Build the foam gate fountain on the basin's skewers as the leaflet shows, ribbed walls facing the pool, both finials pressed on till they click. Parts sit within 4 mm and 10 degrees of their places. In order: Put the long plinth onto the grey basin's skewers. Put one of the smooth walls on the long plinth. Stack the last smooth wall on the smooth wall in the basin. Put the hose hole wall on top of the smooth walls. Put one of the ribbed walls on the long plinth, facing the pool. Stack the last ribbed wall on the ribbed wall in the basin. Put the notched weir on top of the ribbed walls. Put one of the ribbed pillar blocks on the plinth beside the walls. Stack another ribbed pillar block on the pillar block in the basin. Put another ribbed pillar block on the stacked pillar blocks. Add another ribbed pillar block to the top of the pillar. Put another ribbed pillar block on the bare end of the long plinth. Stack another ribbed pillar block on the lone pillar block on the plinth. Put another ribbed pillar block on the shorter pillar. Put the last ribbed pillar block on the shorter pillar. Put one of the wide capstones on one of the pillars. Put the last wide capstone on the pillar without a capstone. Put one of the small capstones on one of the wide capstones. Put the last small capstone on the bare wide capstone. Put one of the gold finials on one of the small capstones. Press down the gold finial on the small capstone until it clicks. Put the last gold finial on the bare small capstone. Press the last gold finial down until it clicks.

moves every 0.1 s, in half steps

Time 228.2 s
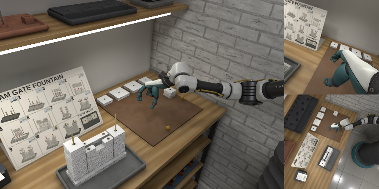C534 R514657467475593473429502571067t515506624i524588625m506588625r490540566l479539560e624625451

R553522597512498487500
R553522597512498487500
R553522597512500487500
R553522597512500487500
R555522597512500487500
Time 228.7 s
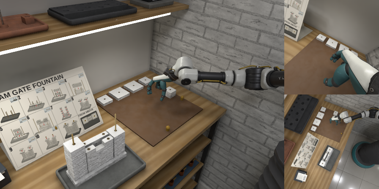C534 R528664494486597482429503570067t515506624i524588625m506588625r490540566l479539560e630614461

R557520596513500489500
R560520597513500489500
R561520594513500490500
R559520591513500490500
R561522590513500490500
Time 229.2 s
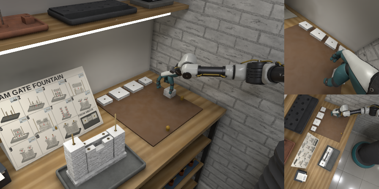C534 R542670520496600493429502570067t515506624i524588625m506588625r490540566l479539560e631609464

R553518576512500493500
R546514557510500494500
R530506533
R516500513504500499500
hold
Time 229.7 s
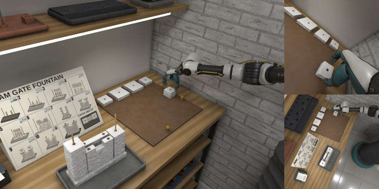C534 R552674534500600499429500570067t515506624i524588625m506588625r490540566l479539560e628610463

hold
R500494496
hold
hold
R502506495
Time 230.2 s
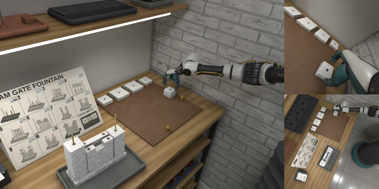C534 R551674534500600500429500570067t515506624i524588625m506588625r490540566l479539560e628610463

R502518495
R502528495
R502528495
R502522495
R502514495
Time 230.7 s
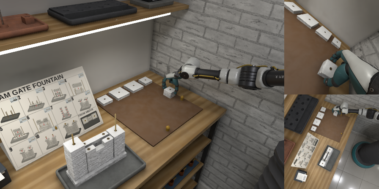C534 R551681534500600499429500570067t515506624i524588625m506588625r490540566l479539560e623614459

R503506497
hold
hold
Rt500506500i500494500m500494500
R504494494t500512500i500488500m500488500
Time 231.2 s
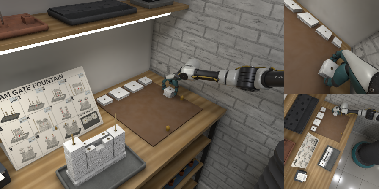C534 R551683534500600500429500570064t515507624i524587625m506587625r490540566l479539560e621614458

Ri500488500m500488500
Rt500505500i500498500m500498500
Rt501512499i500497500m500498499r500500498l500500498
Rt501520497i499494499m500494498r500500497l501500497
Rt501519497i499492499m500492498r500500497
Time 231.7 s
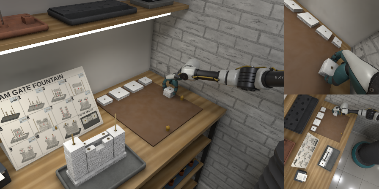C534 R552683534500600500429500570050t515515624i524580626m506580625r490540564l479539558e622614458

Rt501520496i499488498m500489497r500500497l501501497
R502492495m500488498r500500497
R502482495r500500497l500500498
R502470495i499489499m500490498r500500497l500500498
R503456497
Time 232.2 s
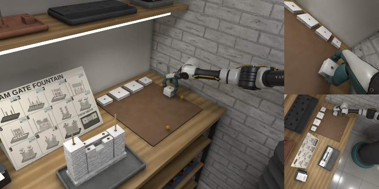C534 R551680534500600500429500570049t515515624i524579625m507579625r490540560l479540554e624613460

R503446497t501521497r500501498l500501498
R502444495
R502448495
R502466495t502521496r500501498l500501499
R502484495
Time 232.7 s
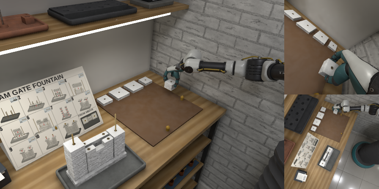C534 R551669534500600500429500570049t515515625i524579625m507579625r490541557l479541552e631606465

R502494495
Rm499490498r499502499
hold
hold
R504494494
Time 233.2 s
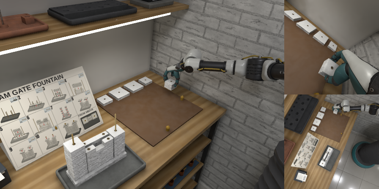C534 R551669534500600500429500570049t515515624i524579625m506579625r490543556l478542551e631605465

R503494492
hold
hold
hold
R485484472499500498500
R464472446499500496500
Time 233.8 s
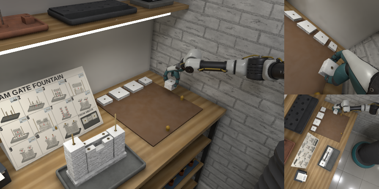C534 R550668532500600499429501570049t515515624i524579625m506579625r490543556l478542551e632605466

R447462424499500496500
R439458410499502496500
R437456404499502496500
R439454404
R440454403499500498500
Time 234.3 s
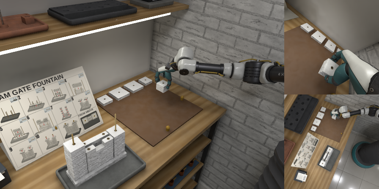C534 R536658510503600499429503571049t515515624i524579625m506579625r490543556l478542551e628609463

R442456402
R442456402
R442454402498502501500
R442454402
R442454400
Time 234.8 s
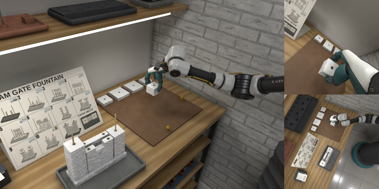C534 R521647485503600498430504572049t515515624i524579625m506579625r490543556l478542551e612621449

R444456402500500500500
R446454401501502502500
R446454401
R446454401
R449454402501500502500
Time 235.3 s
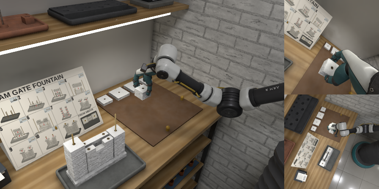C534 R507636460502600498431503572049t515515624i524579625m506579625r490543556l478542551e592625427

R449454402501502502500
R448454400501502502500
R448456400
R447458398501500502500
R447462398501502502500t500521496l500500499
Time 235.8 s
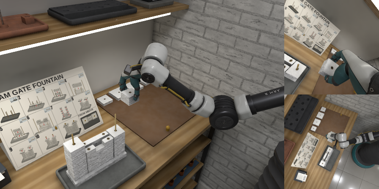C534 R493626434501600498432502573049t515515624i524579625m506579625r490543556l478542551e577619403

R451472403501502504500
R458482414
R467492431503500501500
R477496453
R491500476
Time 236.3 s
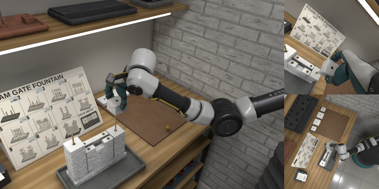C534 R483622415500600500432500574048t514516624i524579625m506579625r490543556l478542550e571611387

hold
hold
hold
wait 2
R502498499
Rt502520496
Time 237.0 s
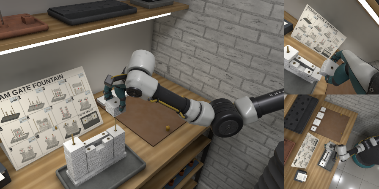C534 R483622414500600500432500574048t514516624i524579625m506579625r490543556l478542550e571610387

hold
hold
R504500499
R502508499
R502516499500502500500
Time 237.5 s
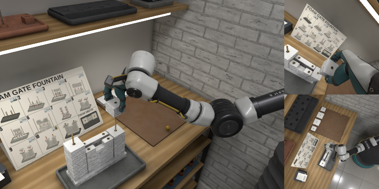C534 R483623414500600500432500574049t515515624i524579625m506579625r490543556l478542550e571611387

R501520497
R501520497
R503520497
R504530499
R502546499
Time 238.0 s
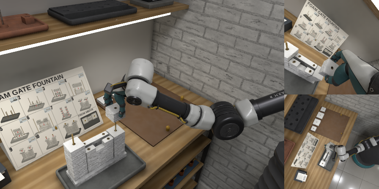C534 R483630414500600500433500574049t515515624i524579625m506579625r490543556l478542550e573614387

R502558499
R504564499
R504560499501500502500
R504550499
R502528499
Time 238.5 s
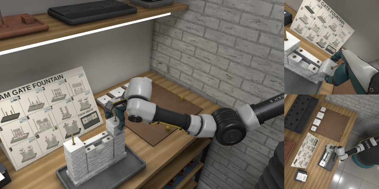C534 R482646414499600500433500574049t516515624i524579625m506579625r490543556l478542550e576620387

R504512499
hold
hold
R502498499
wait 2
Rt500511499i500495500m500495499
Rt499500500i500499500m500499500
Rt500498500i500502500m500502500
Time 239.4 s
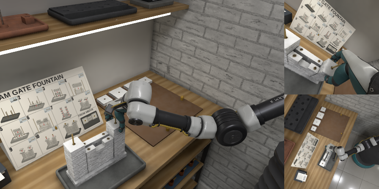C534 R482648414499600500433499574051t515513624i524579626m506579625r490543556l478542550e577620387

Rt500496500i500504500m500504500
Rt500491500i500510500m500510500r500499502l500499501
Rt500489500i500510500m500511500r501497504l501498505
Rt500493500m500507500r500499505l501499504
Rr500499503l501498504
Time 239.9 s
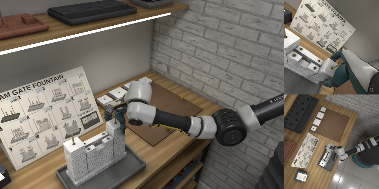C534 R483648414499600500433499574073t515502624i524591626m506591625r490541560l478540555e577621387

R510486503r500501504l500499504
R524472517
R540460531r500500503l500501503
R551458542l501500502
R562470553r500499502
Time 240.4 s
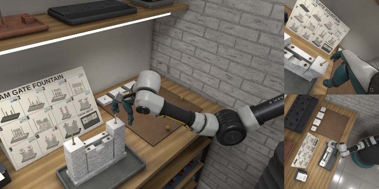C534 R490641421499600500433499574074t515502624i524591626m506591625r490541564l479539559e580624392

R570494563
R570516563
R557526553
R539522534
R518510514
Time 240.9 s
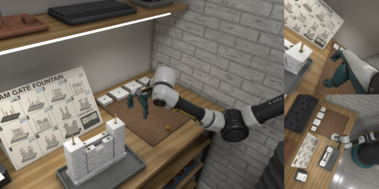C534 R504645435499600500433499574074t515502624i524591626m506591625r490541565l479539560e591634405

hold
hold
hold
B502497501
B509489504
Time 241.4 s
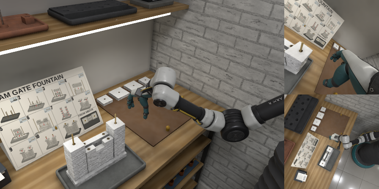C534 R503645435499600500433499574074t515502624i524591626m506591625r490541565l479539560e591634406

B518478508
B527467513
B534460516
B539455518
B540452518
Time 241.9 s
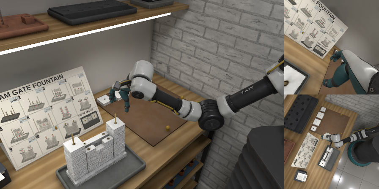C534 R481646445499600500429499570074t515502624i524591626m506591625r490541565l479539560e573634419

B538454517
B533460515
B527468513
B518479509
B508490504
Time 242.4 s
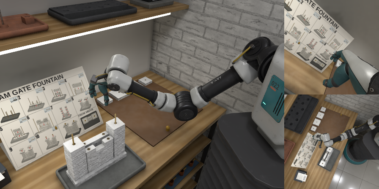C534 R461646454499600500426500567074t515502624i524591626m506591625r490541565l479539560e552635432

hold
hold
hold
hold
hold
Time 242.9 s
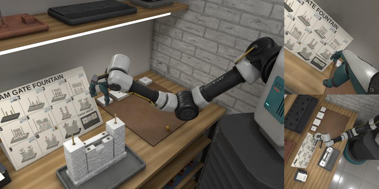C534 R462645453499600500426499567074t515502624i524591626m506591625r490541565l479539560e551634432

hold
hold
hold
hold
hold
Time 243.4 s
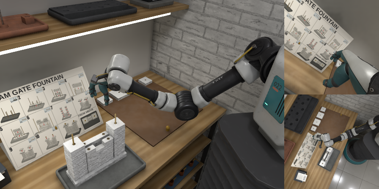C534 R461645453499600500426499567074t515502624i524591626m506591625r490541565l479539560e551634432

R520502522t500490500i500511500m500511500
R540506547500502500500t500486499i500514499m500515500
R557514574502504499500
R557518585
R552522595
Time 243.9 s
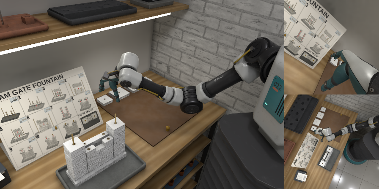C534 R472649469499600501427499568096t515489623i524605625m506606626r490541565l479539560e560637447

R545524598
R539526599501502497500
R534528598
R533528601499502498500
R534530603
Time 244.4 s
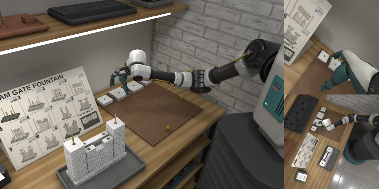C534 R480658496501600501428501569096t515488623i524605625m506606625r490541565l479539560e575630474

R534528603499500498500
R534530603
R534528603
R536528602500502500500
R536526602
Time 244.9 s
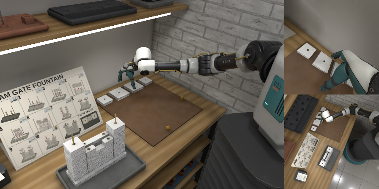C534 R488666523503600500428502570096t515488623i524605625m506606625r490541565l479539560e585616490

R537526599
R539526599501500502500
R538526592501502504500
R534520575501502504500
R525512553
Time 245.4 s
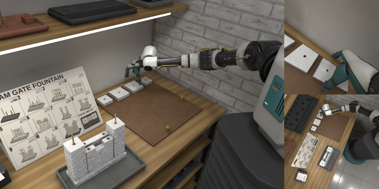C534 R496673546501600500429501570096t515488623i524605625m506606625r490541565l479539560e586611494

R515502526501500502500
hold
hold
hold
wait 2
R501496497
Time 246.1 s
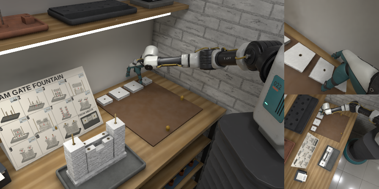C534 R497674549500600500429500570096t515488623i524605625m506606625r490541565l479539560e586610494

R501500497
R501514497
R500530496
R500540496
R500542496
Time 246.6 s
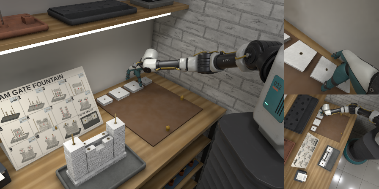C534 R497678549500600499429500570096t515488623i524605625m506606625r490541565l479539560e583615490

R500538496
R500530496
hold
R503502497
hold
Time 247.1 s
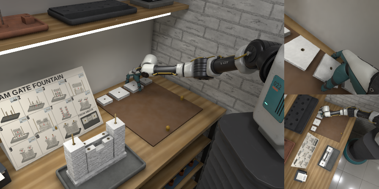C534 R497686549500600500429500570096t515488623i524605625m506606625r490541565l479539560e579619486

Rt500508501i500494501m500495500
Ri500488501m500489500
Rt500507501m500489500
Rt499500500i500502500m500496500
Rt500506501i499500500
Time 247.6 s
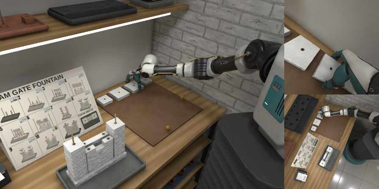C534 R497687549500600500429500570089t515493624i524598626m506597625r490541565l479539560e579619486

Rt500514502i500495501m500496500r500500499l500501498
Rt501521502i500489501m500491500r500500497l500500497
Rt501523501i500489501m500489499l501500497
Ri499489501m500488500r500500497l501500497
Ri499489501r500500497
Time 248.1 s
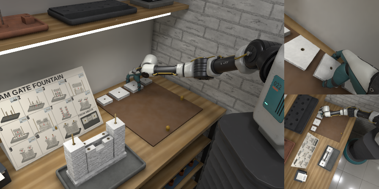C534 R497687549500600500429500570083t515498625i524596626m506596625r490540562l479539556e579619486

R501494497t500520501l500500498
R501484497r500500497l500500498
R503470497
R503456497r500501497l500501498
R503446497
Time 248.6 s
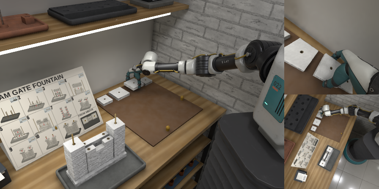C534 R497681549500600500429500570083t515498625i524596626m506596625r491541558l479540553e582617489

R503444497
R501448497r499501499l500501499
R501466497
hold
R503494497t501520501r500501499l500501499
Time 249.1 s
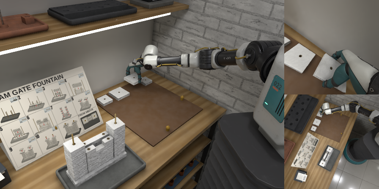C534 R497673549500600500429500570083t515498625i524596626m506596625r490542557l478541552e586610494

hold
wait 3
R500496496
hold
hold
hold
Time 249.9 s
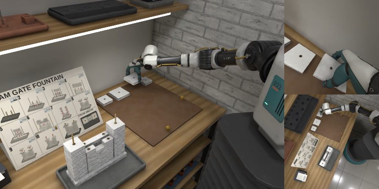C534 R497673549500600500429500570083t515498625i524596626m506596625r490543556l478542551e586610494

R491486467497492499500
R476476434497482497500
R466466408494476496500
R463462394491474495500
R461460389491472495500
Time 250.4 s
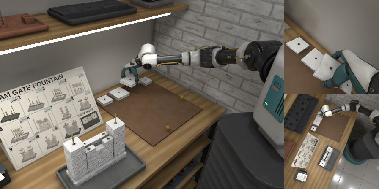C534 R492668535503600497420504560083t515498625i524596626m506596625r490543556l478542551e587608495

R461460389491472495500
R462460386490472497500
R464460385490472497500
R464462387490472497500
R464460387491470499500
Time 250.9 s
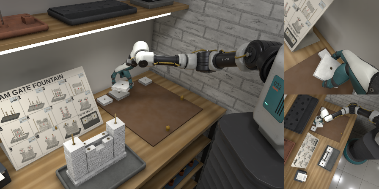C534 R482658503508599490407511536083t515498625i524596626m506596625r490543556l478542551e581614490

R465460389491470499500
R467460388491470499500
R466460386489472500500
R467460388489472500500
R467460388491470499500
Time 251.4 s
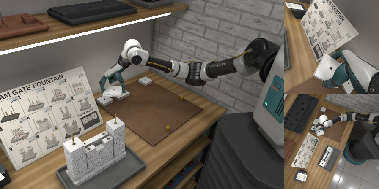C534 R473649474512598485401514510083t515498625i524596626m506596625r490543556l478542551e568623477

R466460386491470499500
R467460384489470500500
R468460386489470500500
R468458386489470500500
R469458388489470500500
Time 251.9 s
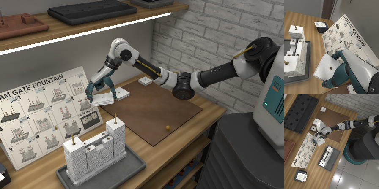C534 R466640447517597480402514484083t515498625i524596626m506596625r490543556l478542551e551626455

R469458388492470501500
R469460388492470501500
R469460388492470501500
R471462387489470500500
R470466385492470501500
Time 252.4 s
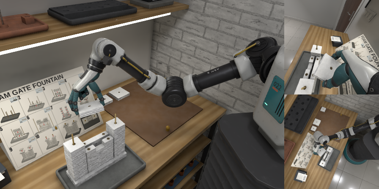C534 R457629415523595478412511455083t515498625i524596626m506596625r490543556l478542551e537618432

R470472385494470500500
R471482387494470500500
R473494392496472501500
R481504417499478503500
R488506442501486502500
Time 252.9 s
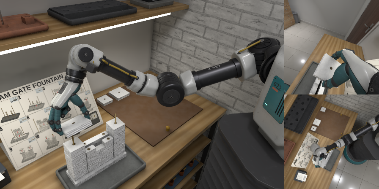C534 R450627388529594480426509433083t515498625i524596626m506596625r490543556l478542551e529603414

R496502474501494502500
hold
R502496499
R502498499500500500500
R503498497
